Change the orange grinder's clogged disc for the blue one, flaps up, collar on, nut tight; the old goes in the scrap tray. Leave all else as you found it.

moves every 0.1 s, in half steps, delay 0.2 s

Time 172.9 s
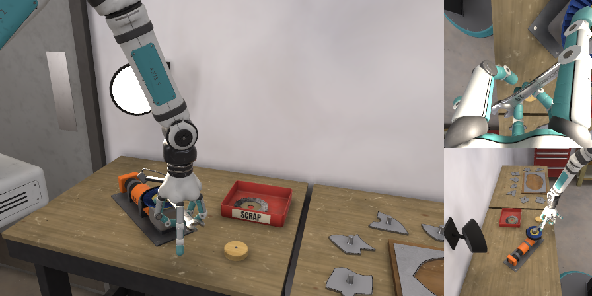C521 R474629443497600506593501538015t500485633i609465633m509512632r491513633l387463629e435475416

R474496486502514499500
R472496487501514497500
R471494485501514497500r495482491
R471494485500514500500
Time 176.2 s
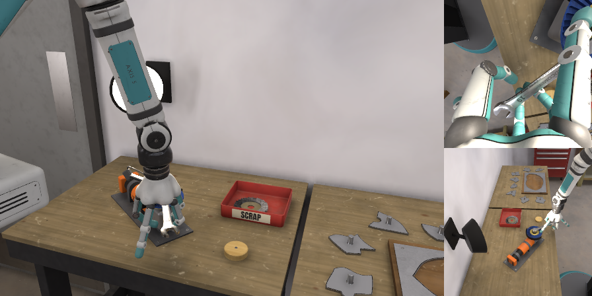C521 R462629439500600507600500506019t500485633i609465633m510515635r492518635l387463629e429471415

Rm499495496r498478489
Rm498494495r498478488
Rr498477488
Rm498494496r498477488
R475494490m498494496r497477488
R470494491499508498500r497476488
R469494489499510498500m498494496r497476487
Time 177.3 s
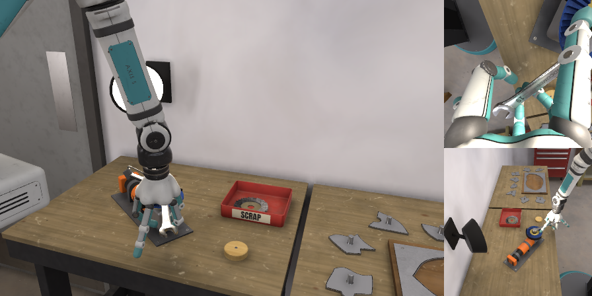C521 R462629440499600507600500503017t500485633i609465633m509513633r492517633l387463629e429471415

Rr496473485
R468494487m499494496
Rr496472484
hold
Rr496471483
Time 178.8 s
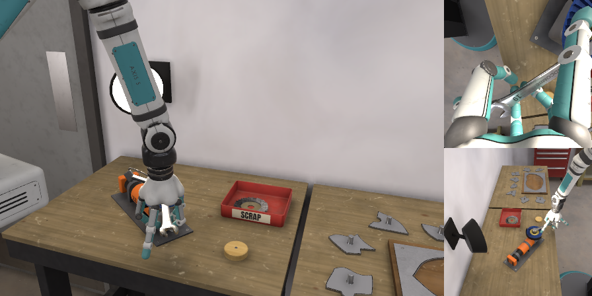C521 R464629440498600507599501513009t500485633i609465633m508508630r490505629l387463629e430472415

R496496493498498497500t500491500m508512501r487497493
R497498492499498498500m505509502r487500496
R500496493501498497500m501505503r487503499
R503496493501498497500r488504501
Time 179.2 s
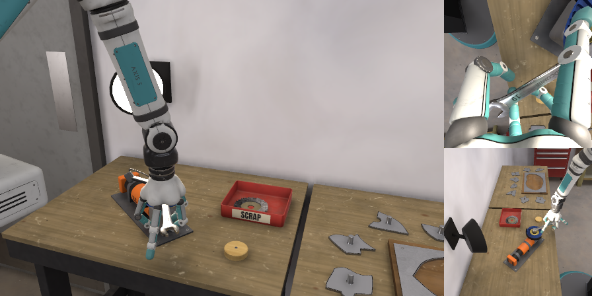C521 R465629440499600506598500518024t500476633i609465633m514517630r486503625l387463629e431473415

Rt500498500m500502501r489506502
Rr491506502
Rm501501500r493506503
Rr497505503
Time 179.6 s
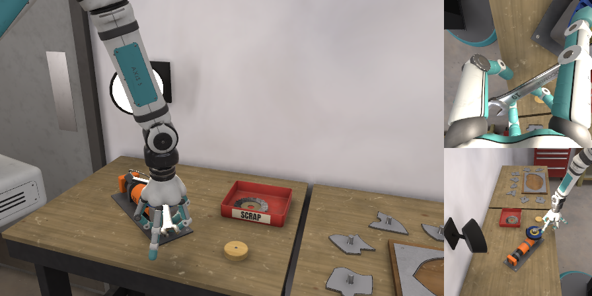C521 R465629439499600507598499520037t500473633i609465633m516522633r477511627l387463629e432473415

Rr500504503
Rr502503502
Rr503502502
Rr504501501
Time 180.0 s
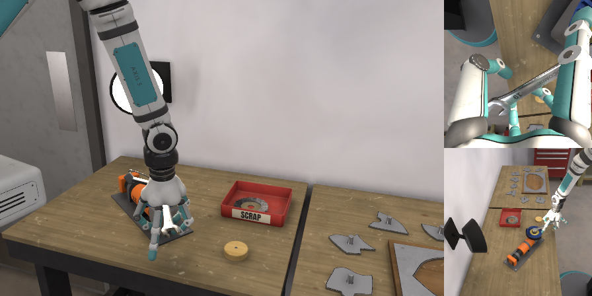C521 R465629439499600507598499520044t500472633i609465633m516523633r472519631l387463629e432473415

Rr505500501
Rr505499500
R497498499r504499500
Rr504499499
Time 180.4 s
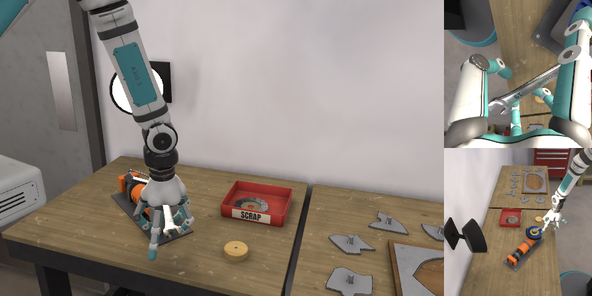C521 R465629439500600507598499520043t500472633i609465633m516523633r477522633l387463629e432473415

Rr504500499
Rr504500499
Rr504500500
R499496498r503500500
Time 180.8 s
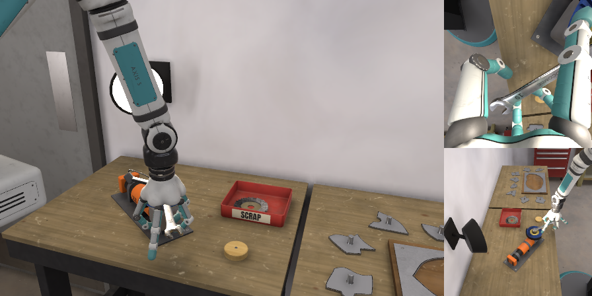C521 R465629439500600506598499520041t500472633i609465633m516523633r482522633l387463629e431473415

R499486498
R499474498
R498460497r500500499
R497452499500502500500t500499500r499500499
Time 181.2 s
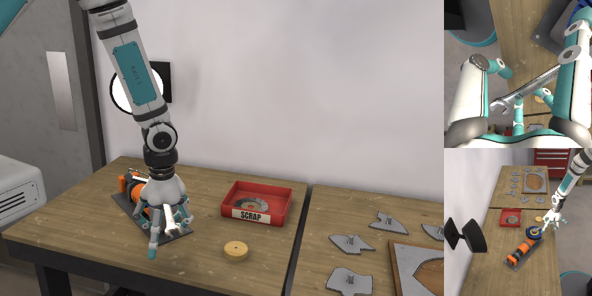C521 R465628439499600506598499520040t500472633i609465633m517523633r485523633l387463629e431472415

R493460514504522502500t500496500m502500497r496502498
R489472531510546505500r498498495
R488486544513564508500
R491494552515572512500m500501500r499500500
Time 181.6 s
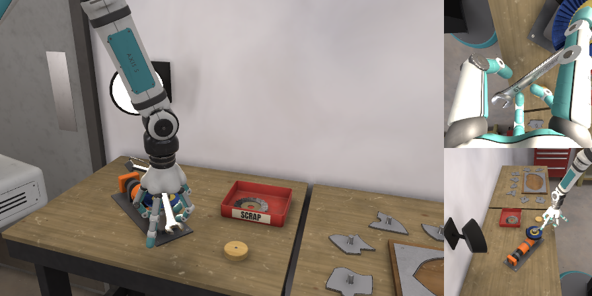C521 R465621441498600508599501513046t500470633i609465633m518525633r483527634l387463629e425468412

R490496554514574515500m500500501r499500501
R487494554514574517500m500500501
R487494554516574521500
R489492553515572523500
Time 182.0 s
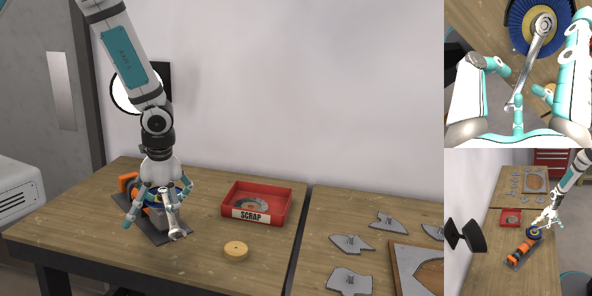C521 R462619452497598519592510461049t500468633i609465633m519526633r481526633l387463629e424468414

R488492551514570525500
R488492551512568526500
R490494543511558524500
R492496532510546520500
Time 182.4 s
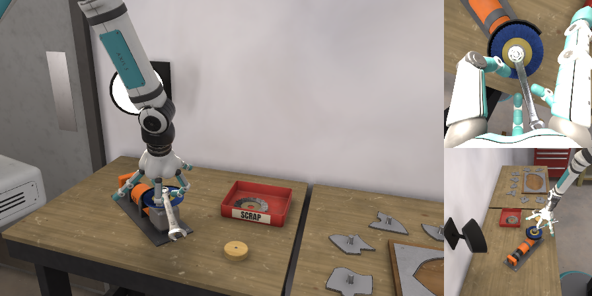C521 R459618465494595531554529421049t500468633i609465633m519526633r481526633l387463629e424469417

R495502518505526511500
R498506504
R501506497
hold
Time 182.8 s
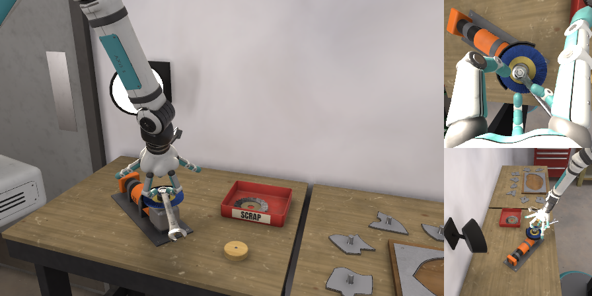C521 R458617473493592539518539410049t500468633i609465633m519526633r481526633l387463629e424470419

hold
hold
hold
R502506499503492501500
R507514500504482502500
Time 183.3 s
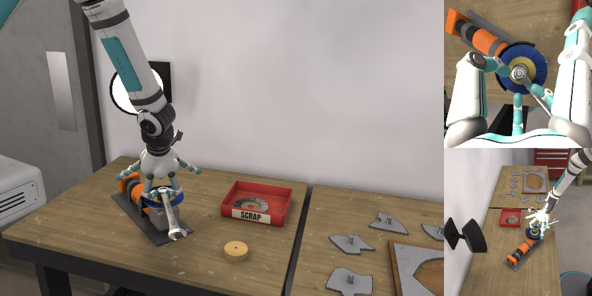C521 R458618473493592539519539410049t500468633i609465633m519526633r481526633l387463629e425470420

R509516499502482503500
R506516498501486502500
R502514496
R501512497
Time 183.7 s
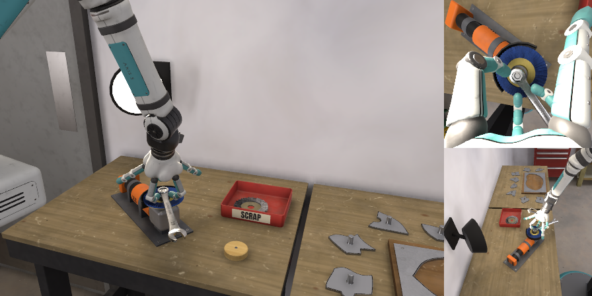C521 R459621473488591539527541413049t500468633i609465633m519526633r481526633l387463629e429473421

R499506498
hold
R499498498
hold
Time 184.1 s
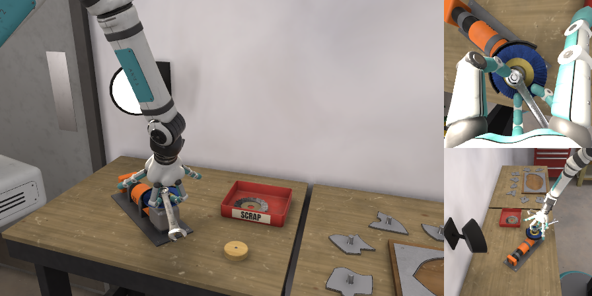C521 R459624473486591539529541414049t500468633i609465633m519526633r481526633l387463629e431476422

Rt500501500m499499499r501498499
Rt500505500m497496499r503496499
hold
Rt500503500m497496500r503496500
Rm497496500r501500500
Rt500502500m497496500r500501500
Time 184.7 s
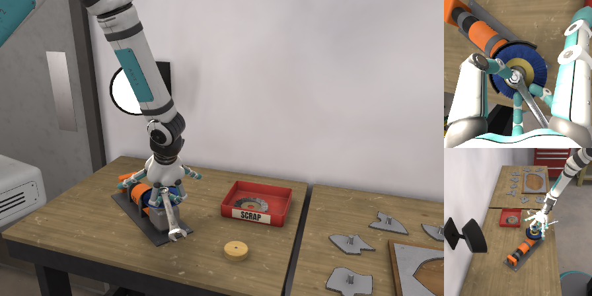C521 R459624473487591539529541414042t500472633i609465633m517523632r482524632l387463629e431476422

Rm499500500r501500500
Rt500506497i503499497m498497497r504496497l502501501
Rt500511493i501500500m494493494r507491494l504502504
Rt500515489i497501502m491488490r510487490l506502506
Rt500510493i495502504m492490492r509489492l506502505
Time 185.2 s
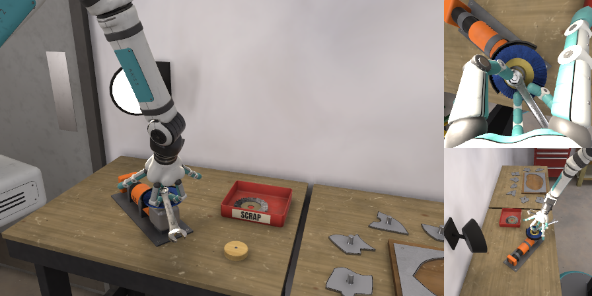C521 R459624473487591539529541414037t500475632i609465633m515520633r483523633l387463629e431476422

Rt500505499i494502505m492492494r509492495l507502505
Rt500489510i507498494m499504503r502503503l494498494
Rt500488509
Rm499505503r502504503
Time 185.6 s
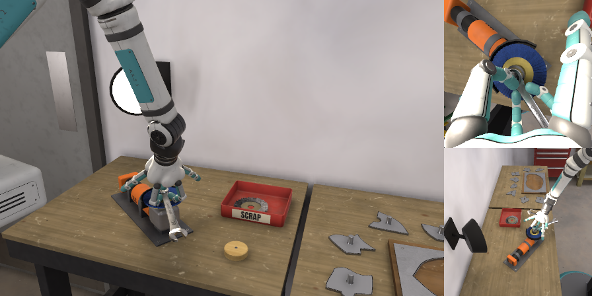C521 R459624473486591539529541414020t500489623i605466636m515515630r485515630l396466636e431476422

Rm498504502r503503502
Ri503499497m497503501
Rr504502500
R499498498492500498500
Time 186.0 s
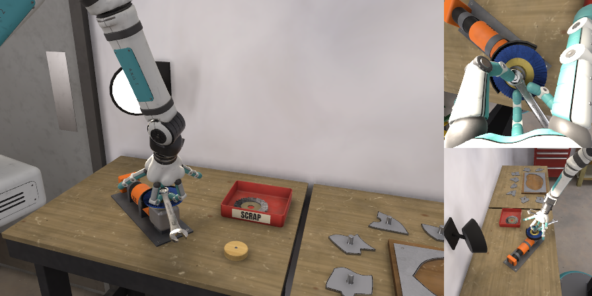C521 R459624473487591539529541414033t500477632i611464631m515519634r484519634l388464629e431475422

R499496498482500495500m496501499r505501499
R497496499480500491500
R499494498481500493500
R499494498485500495500m495499498r505499498
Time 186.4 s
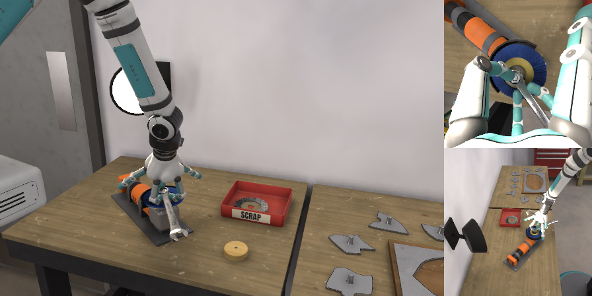C521 R459624473489594531530533411034t500477632i611464631m515521634r485520634l388463629e429475423

R499494498490500495500r505499498
R501494497492500495500m495498497
R501490497493500497500m494498497r506498497
R501488497494500499500m494497496r506498496
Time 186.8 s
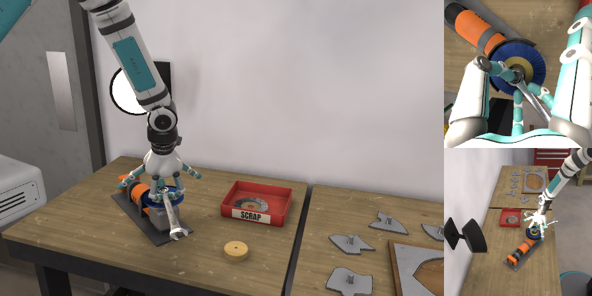C521 R459623473493597521531522408034t500477632i611464631m515521635r485521635l388463629e426474425

R501488497494500499500t500500501r506497496
R499488498m493496495r506497495
R499486498r507497495
R499486496r507496495
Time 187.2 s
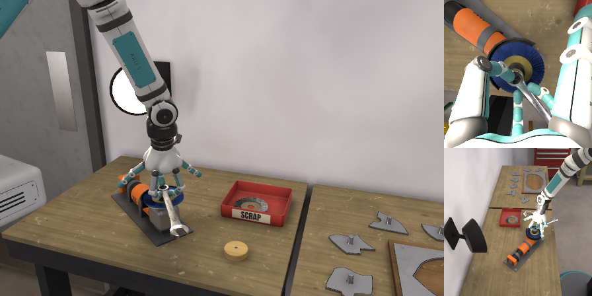C521 R459622473494598518532519407033t500477632i611464631m515521634r485520635l388463629e424473426

R501486497t500499502m493496495r507496495
R499484498m492496494r507496494
R499484498m492495494r508496494
R498488497m492495494r508496494
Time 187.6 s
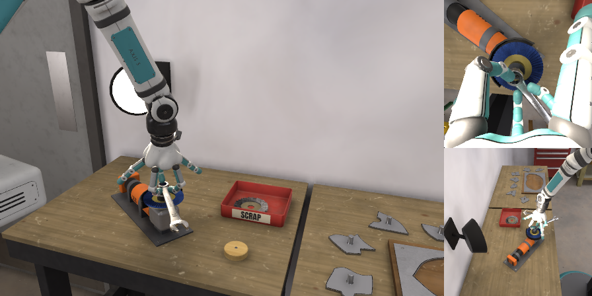C521 R459619473494598518532519407033t500478632i611464631m515520634r485520634l388463629e423472424

hold
Rm491495494r509496494
Rt500499502
hold
Rm490495493r509496493
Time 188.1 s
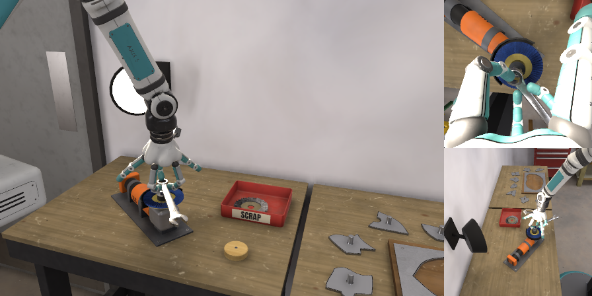C521 R459617473494598517532518407032t500477632i611464631m515519633r485519633l388463629e422470423

hold
Rr510496493
hold
R501496497t500498501m490496493
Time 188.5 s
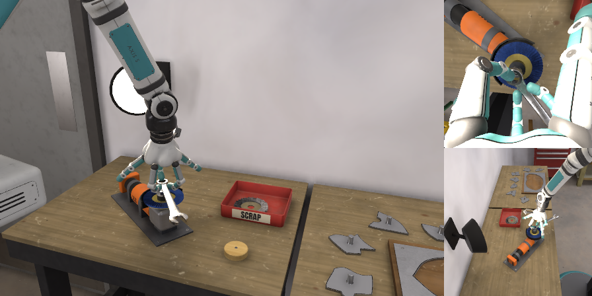C521 R459617473494598517532518407032t500477633i611464631m515519633r485519633l388463629e422470423

R501488497m489496493r511496493
R499478498
R499474498
R499478498r512496493
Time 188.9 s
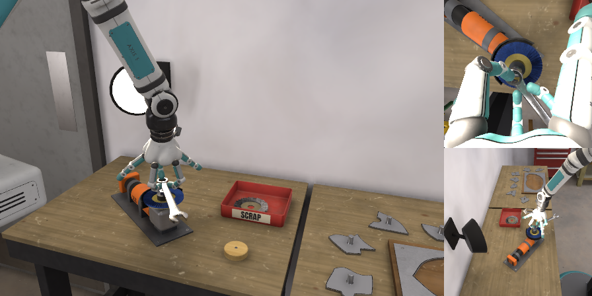C521 R459615473494598518531519407031t500477633i611464631m515519633r485519633l388463629e421470423

R501486497
Rm488496493
Rr512496493
hold
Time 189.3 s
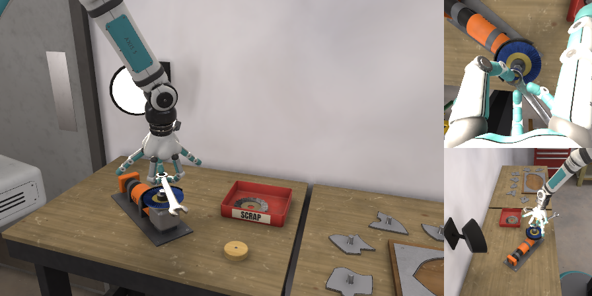C521 R459612473494598517532518407031t500477632i611464631m515518633r485518633l388463629e419468421

Rm487496492r513496492 B501500500
B507500500
R499498498 B518500500
B526500501
Rr514496493 B527501501
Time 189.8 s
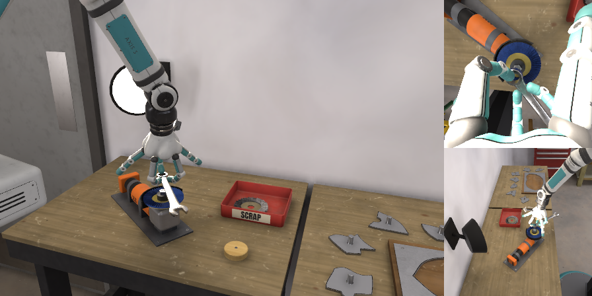C521 R460612473494598518532519407031t500477632i611464631m515518633r485518633l388463629e420468422

Rm486496492 B520501500
hold
Rr514497492
hold
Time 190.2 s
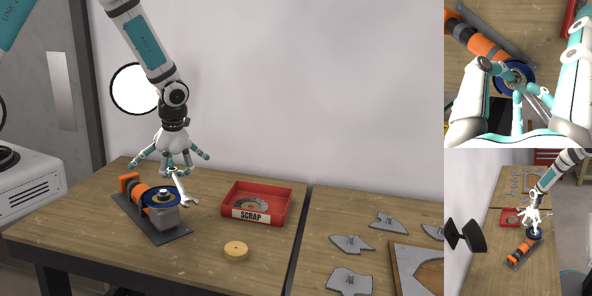C521 R465612484494598517532518407031t500477632i611464631m515518633r485518633l388463629e425468431

Rr515497492
Rm485497491
Rr515497491
hold
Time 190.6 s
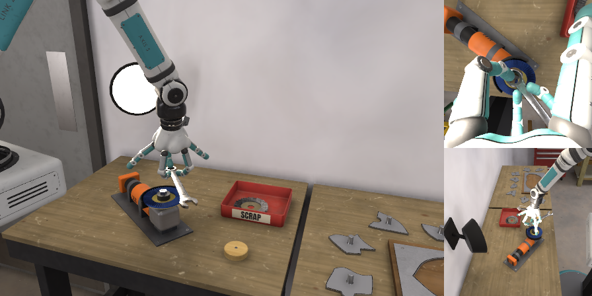C521 R464612482494598518532519407031t500477632i611464631m515518633r485518633l388463629e425468431

hold
Rm484497491r516497491
hold
R499498498500500500500
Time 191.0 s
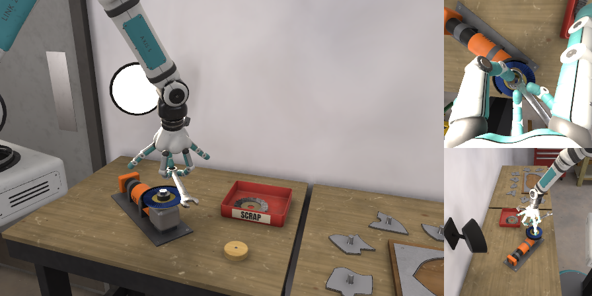C521 R465612483494598517532518407031t500477632i611464631m515518633r485518633l388463629e425468431

Rm484497490
R501492497r516497490
R501482497t500499502m483497490
R502482503499488496500r517497490
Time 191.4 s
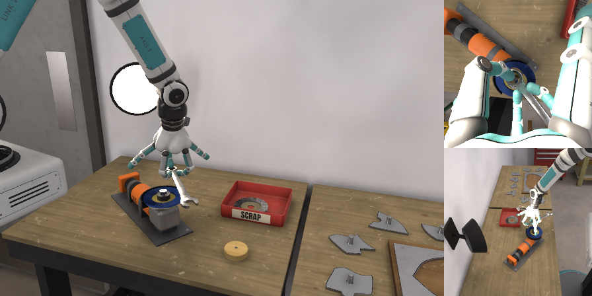C521 R465612483494598518532519407031t500477632i611464631m515518633r485518633l388463629e425468431

R507490514498470494500
R514496525498452489500r517497490
R518498531497438485500t500498502
R519498536497428485500m482497490r518497490
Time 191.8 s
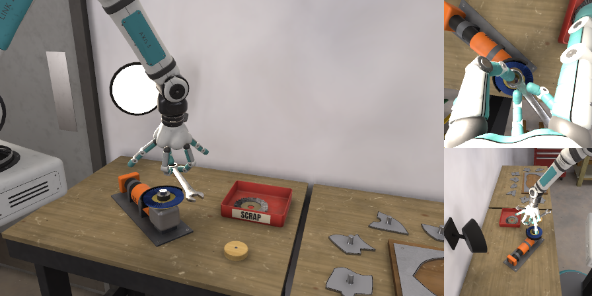C521 R466609485494598517542518411031t500477633i611464631m515519633r485519633l388463629e424467431

R521498539496420483500
R523498540496418483500m482497489r518497489
R523496542495418484500
R523496542493418486500
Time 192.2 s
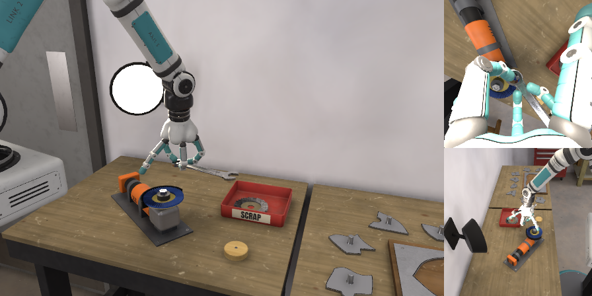C521 R470610493497599513584509446031t500477633i611464631m515519633r485519633l388463629e426471436

R523496542494416487500r519497489
R522498541494416487500
R523498540492418488500m481497489
R523496542491418489500
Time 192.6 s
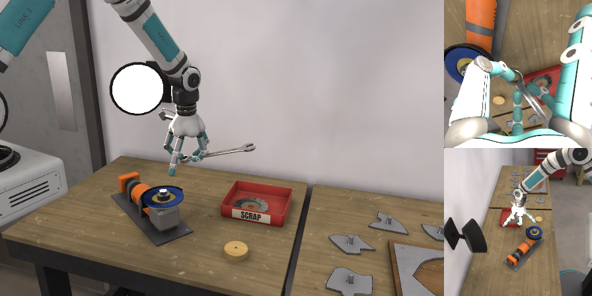C521 R475609503501600508600499507031t500477633i611464631m515519633r485519633l388463629e427476442

R523496542491416489500r519497488
R522498541492416491500m481497488
R522498541490416492500r520497488
R523496540488418493500
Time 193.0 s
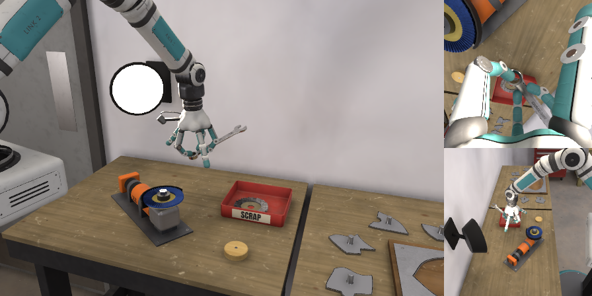C521 R481609513505600503575495566031t500477633i611464631m515519633r485519633l387463629e429482449

R523496542490418495500m480497488
R523498542488416496500t500497502
R522498541488416496500
R522500541487418499500r521497488
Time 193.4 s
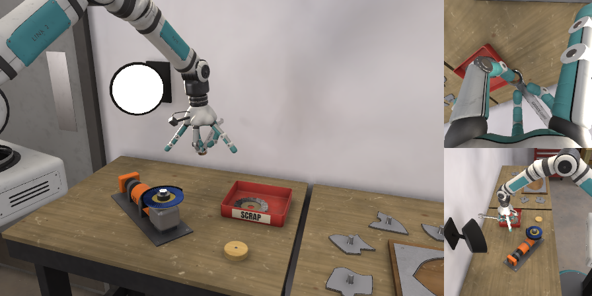C521 R486609522509600498520500598031t500477633i611464631m515519633r485519633l387463629e431489455

R525504541487418499500
R525526541486418500500t500497502
R522550541484418501500m479497487r521497487
R517576534487432502500
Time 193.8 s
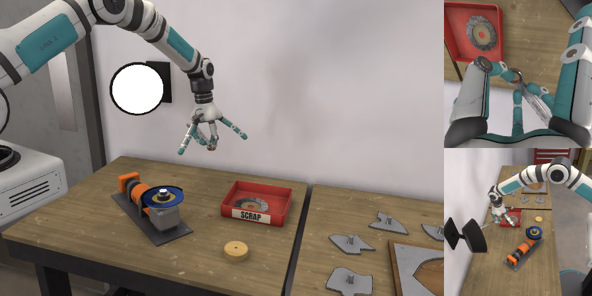C521 R491610532513599494457511590031t500477632i611464631m515519633r485519633l387463629e433499462

R514596522491452501500
R508598509496472501500
R502586503r522497487
R500568500
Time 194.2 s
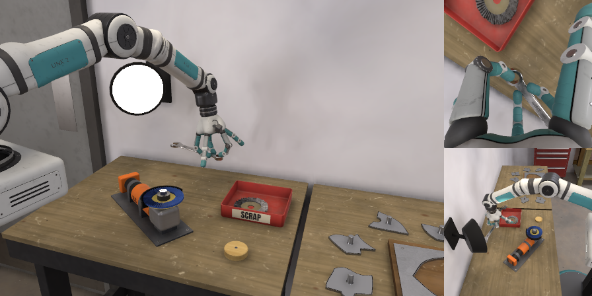C521 R495627540516598489419519555031t500477632i611464631m515519633r485519633l387463629e435520469

R498556497m478497487
R499548496
R501544497
R499534498499500496500m478496486r522497486
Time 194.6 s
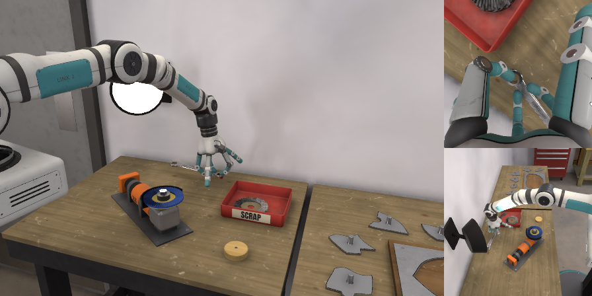C521 R496644541516598489416520551031t500477632i611464631m515519633r485519633l387463629e436534471

R499522498495498489500
R497514499493500486500r523497486
R499512498492500488500m477496486
R498508497495500492500
